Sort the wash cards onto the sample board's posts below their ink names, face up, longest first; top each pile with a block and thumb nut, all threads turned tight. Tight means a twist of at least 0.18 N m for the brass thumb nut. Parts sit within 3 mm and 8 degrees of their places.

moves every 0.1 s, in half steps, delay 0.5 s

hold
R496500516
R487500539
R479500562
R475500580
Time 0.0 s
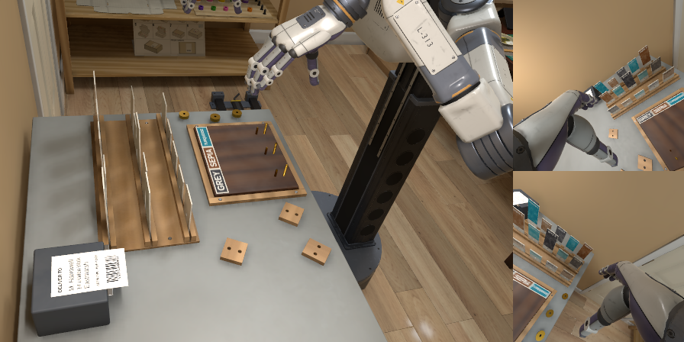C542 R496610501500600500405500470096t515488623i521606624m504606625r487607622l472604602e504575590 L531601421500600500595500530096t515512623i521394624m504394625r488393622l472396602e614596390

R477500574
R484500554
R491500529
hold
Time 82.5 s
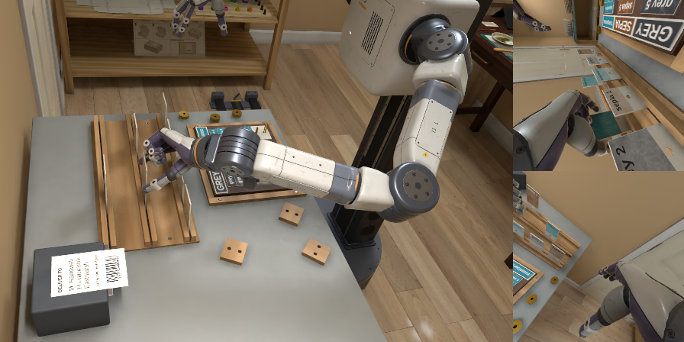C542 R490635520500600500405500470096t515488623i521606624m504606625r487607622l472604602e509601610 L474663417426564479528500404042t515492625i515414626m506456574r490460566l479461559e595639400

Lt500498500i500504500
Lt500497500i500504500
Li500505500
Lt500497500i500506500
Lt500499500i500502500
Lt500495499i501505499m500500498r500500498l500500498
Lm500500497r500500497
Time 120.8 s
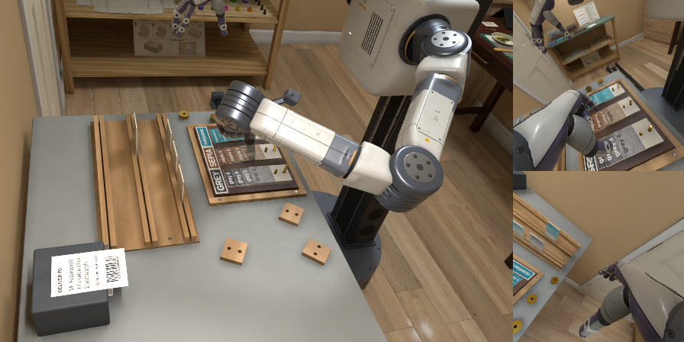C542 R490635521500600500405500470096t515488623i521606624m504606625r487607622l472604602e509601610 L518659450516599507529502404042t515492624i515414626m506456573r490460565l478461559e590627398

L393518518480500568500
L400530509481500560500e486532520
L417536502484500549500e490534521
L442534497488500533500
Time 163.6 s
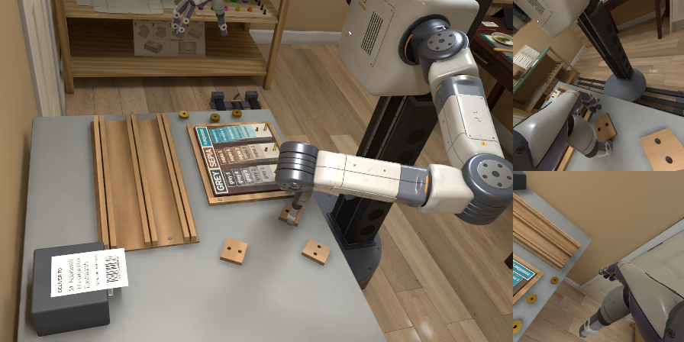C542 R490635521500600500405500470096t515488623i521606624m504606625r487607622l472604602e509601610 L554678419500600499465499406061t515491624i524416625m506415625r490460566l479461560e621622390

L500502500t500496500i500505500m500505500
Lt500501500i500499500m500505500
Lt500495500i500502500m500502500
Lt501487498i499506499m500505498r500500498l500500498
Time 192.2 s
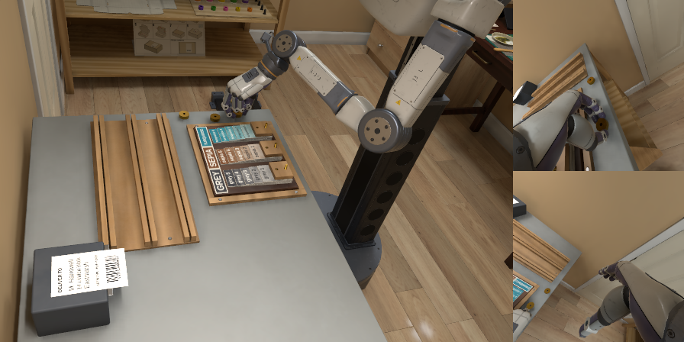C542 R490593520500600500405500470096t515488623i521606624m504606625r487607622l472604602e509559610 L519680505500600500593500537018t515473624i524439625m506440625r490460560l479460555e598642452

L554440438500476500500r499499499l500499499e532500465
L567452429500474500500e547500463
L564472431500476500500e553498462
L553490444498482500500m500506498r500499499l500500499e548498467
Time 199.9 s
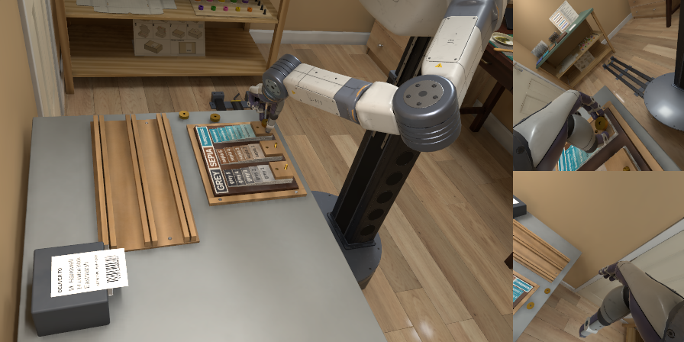C542 R490593521500600500405500470096t515488623i521606624m504606625r487607622l472604602e509559611 L538670485501600500530499404031t515477624i523430625m506430625r490460566l479461559e592598402

L498498502498386504500
L498498502498386502500
L498498500498386502500
L500498500498388502500e490580622
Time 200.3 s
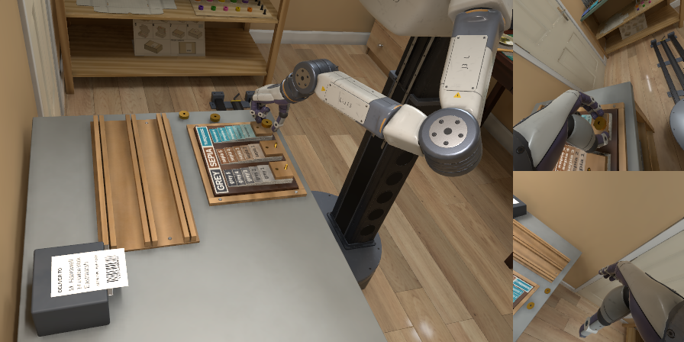C542 R490593520500600500405500470096t515488623i521606624m504606625r487607622l472604602e509559611 L538671485501600500578499437031t515477624i523430625m506430625r490460566l479461560e605610404

L500498502498406500500
L500498502496432500500
L500500502496462500500
L502500502498486500500
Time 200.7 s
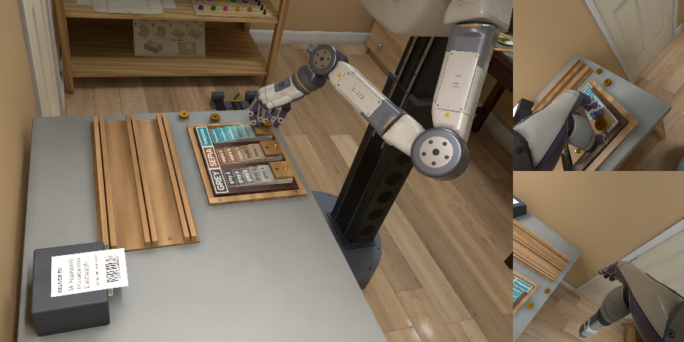C542 R490593520500600500405500470096t515488623i521606624m504606625r487607622l472604602e509559611 L538670485500600501597500523031t515477624i523430625m506430625r490460566l479461560e615633425

hold
hold
L500498500500502500500t500496500i500505500m500505500
L498498500500504500500
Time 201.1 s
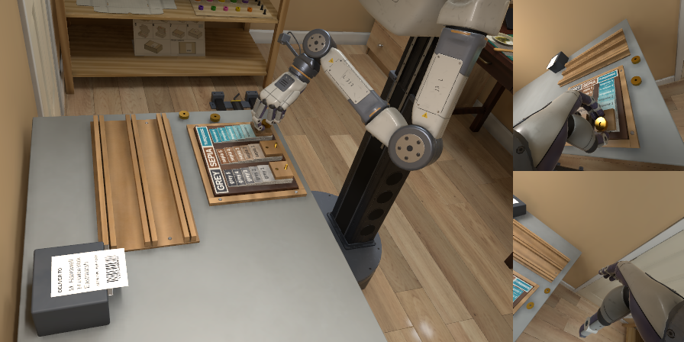C542 R490593521500600500405500470096t515488623i521606624m504606625r487607622l472604602e509559610 L538670485499600501573500568031t515477624i523430625m506430625r490460566l479461560e612642442

L498500500500506500500t500496500i500505500m500505500
L500500500500506500500t500496500i500505500m500505500
L500500500500506500500t500501500i500506500m500505500
L500500500500508500500t500497499i500502499m500501499
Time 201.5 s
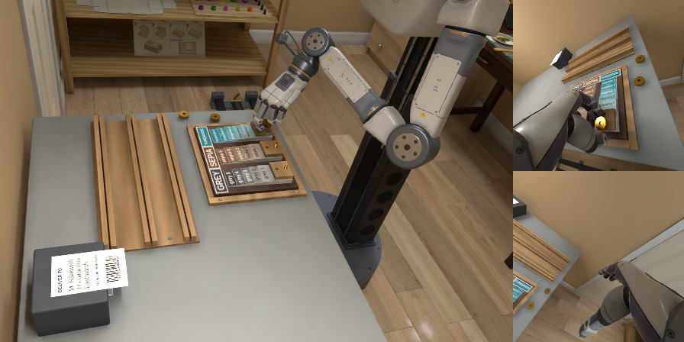C542 R490593520500600500405500470096t515488623i521606624m504606625r487607622l472604602e509559610 L538670485499600500573500569031t515476624i523431625m506430625r490460566l479461560e612642443

L502500500500522500500t500490497i499504498m500503498r500500498l500500498
L502500502500542500500t501483495i499507497m500505497r500500497
L500500500498572500500t501484495i499509497m500507497r500500497l501500497e508454412
L500500500500598500500t501485496r500500497
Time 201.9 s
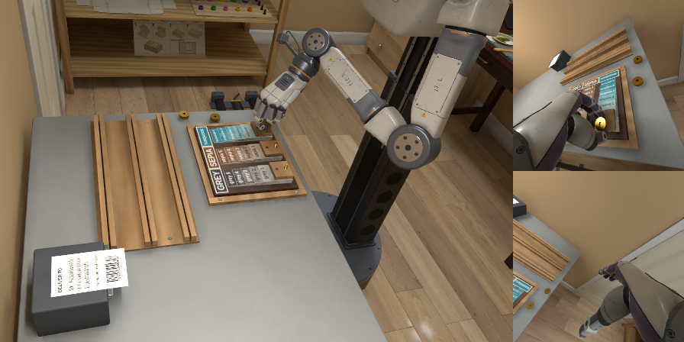C542 R490593520500600500405500470096t515488623i521606624m504606625r487607622l472604602e509559610 L538670485499600500576500566021t515473625i524437626m506437626r490460566l479461560e612642441

L500500500500612500500r500500497l501499498
L500500500502614500500r500500497l500500498
L500498500502612498500r500500497l500500498
L502500500502614498500e453402422
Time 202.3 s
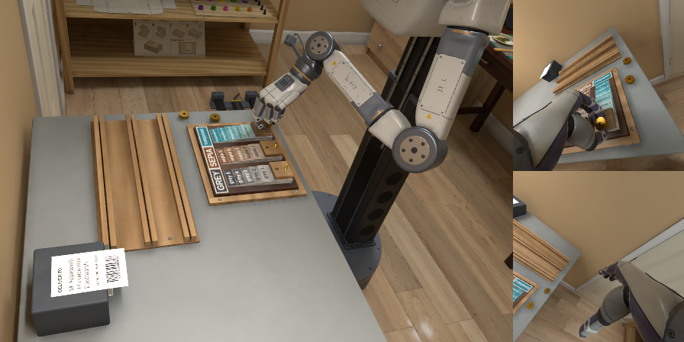C542 R490593521500600500405500470096t515488623i521606624m504606625r487607622l472604602e509559610 L538670485500600500592500540019t515471623i524437625m506437625r490460564l479461558e614637432

L502500500502606500500r500499497l500499498
L500498500502594500500
L500498502502590500500e422424479
L500500500502590498500t502485496r499499498l500499498e412426492
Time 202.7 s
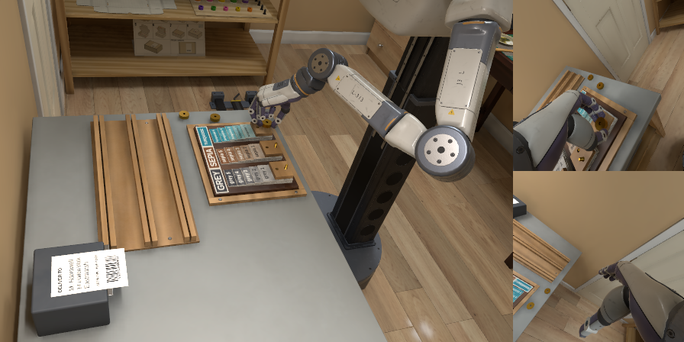C542 R490593520500600500405500470096t515488623i521606624m504606625r487607622l472604602e509559610 L538670485500600499592500462019t515471624i524437625m506437625r490460560l479460555e611619410

L500500500500588498500
L500498500500594498500
L500498500500604500500r500498499
L500498500502610500500e420500549
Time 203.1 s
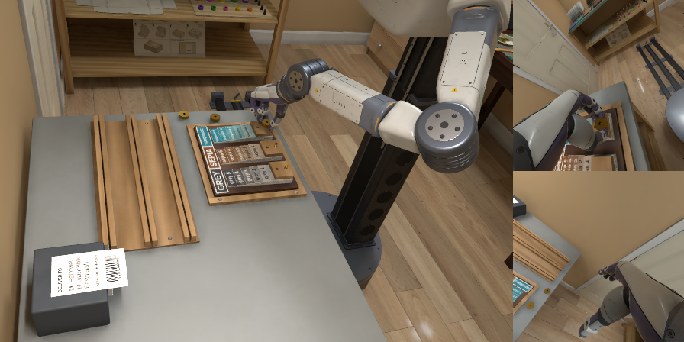C542 R490593520500600500405500470096t515488623i521606624m504606625r487607622l472604602e509559610 L538670485499600499545500411019t515471624i524437625m506437625r490459558l479459553e598602402

L500498502500612500500
L500498502500614500500
L500498502498616500500e417492571
L500498500498614500500
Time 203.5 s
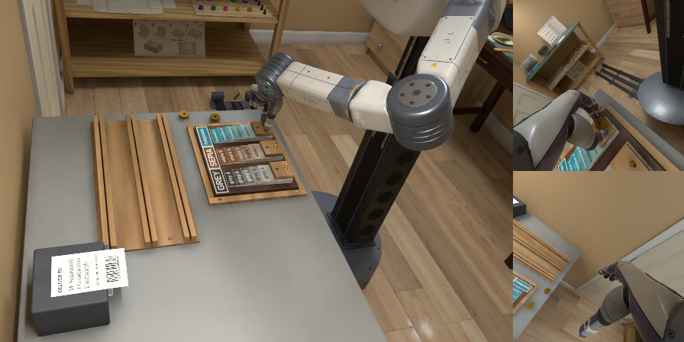C542 R490593521500600500405500470096t515488623i521606624m504606625r487607622l472604602e509559610 L538670485500600499488499401019t516470624i524437625m506437625r490458556l478458551e586597404

L500498500498614500500e434482569
L500498500498614500500
L500500500498614500500
L500498500498614500500e458476551
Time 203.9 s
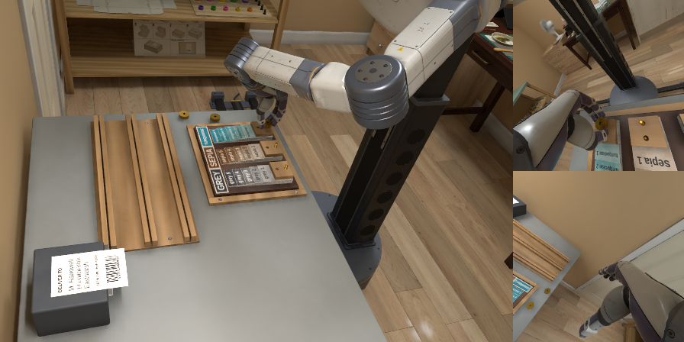C542 R490593520500600500405500470096t515488623i521606624m504606625r487607622l472604602e509559610 L538670485499600501414500449019t516471624i524437625m506438625r490457556l478458551e566596419

L500498500498612500500
L500498500500594500500
L500498500500572500500
L500498500500542500500
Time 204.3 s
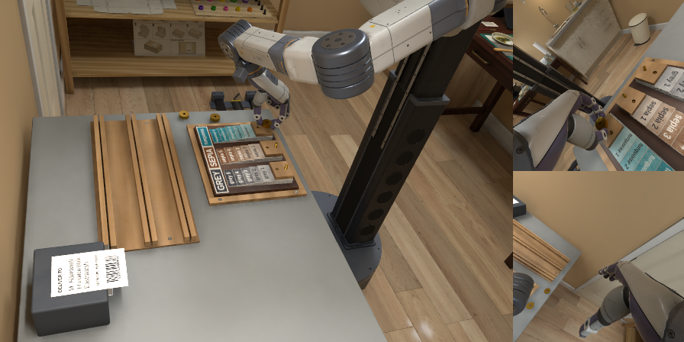C542 R490593521500600500405500470096t515488623i521606624m504606625r487607622l472604602e509559610 L538670485500600501402500518019t516471624i524436625m506437625r490457556l478458551e556594429

L500498500498516500500
hold
hold
hold
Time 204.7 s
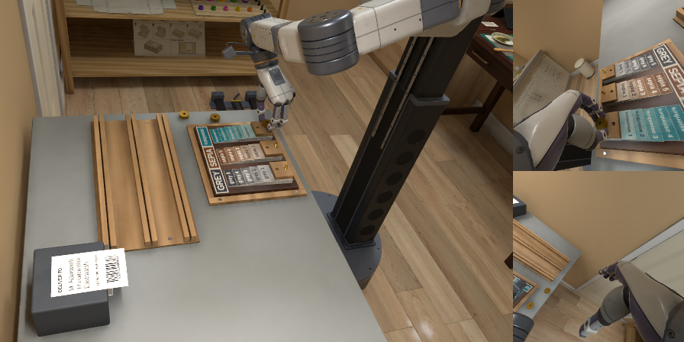C542 R490593521500600500405500470096t515488623i521606624m504606625r487607622l472604602e509559610 L538670485500600501439499579019t516471624i524436625m506437625r490457556l478458551e549590438

hold
hold
L500496500
hold
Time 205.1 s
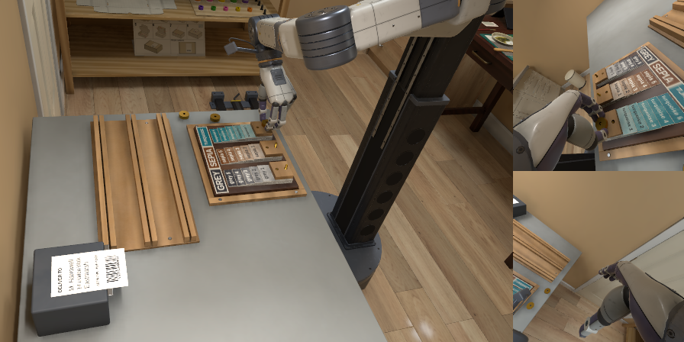C542 R490593520500600500405500470096t515488623i521606624m504606625r487607622l472604602e509559610 L538670485500600500449500586019t516471624i524437625m506437625r490457556l478458551e548588440

hold
L500498500500498500500t500487496m500505498
L500498500500494500500t500495499i499503499m500502499
L500498500500478500500t500501500i500499500m500499500e503498494
L500498500500458500500t500503500i500497500m500497500
L500498500500428500500t500504500i500495500m500496500
L500500500502402500500i500496500
L500502500502388500500m500497500r500501502l500501501e536524454
L500502498500386500500i500499500m500498500r500504503l501503503
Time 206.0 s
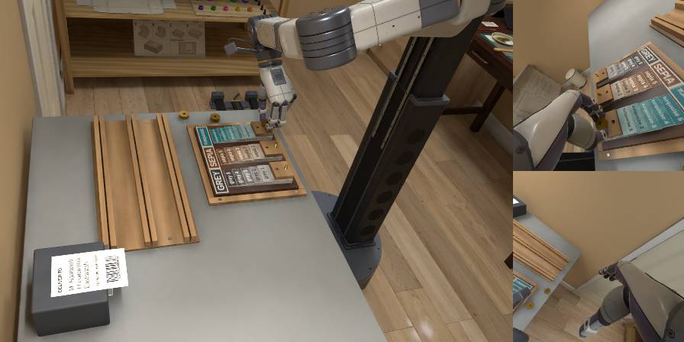C542 R490593520500600500405500470096t515488623i521606624m504606625r487607622l472604602e509559610 L538670485500600500448500585019t516471624i524436625m506437625r490457556l478458551e548588439

L500500498500386500500m500498500r500501505l501502505
L502500500502386500500r500501504l500501503e558516432
L502500500502386500500r500499505l500500502
L500500500502386500500l500500502
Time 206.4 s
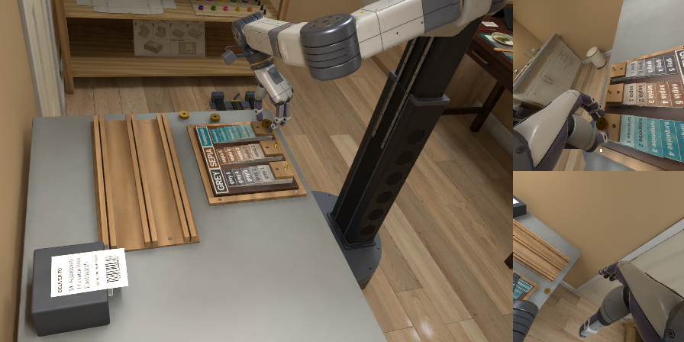C542 R490593521500600500405500470096t515488623i521606624m504606625r487607622l472604602e509559611 L538670485500600500414500551028t516475624i524432625m506433625r490457556l478458551e552592435

L500500500502386502500r500500503e581506431
L500500500500386502500l501500502
L502500500502386502500r500500502
L502500500502390502500r500501501l500500502
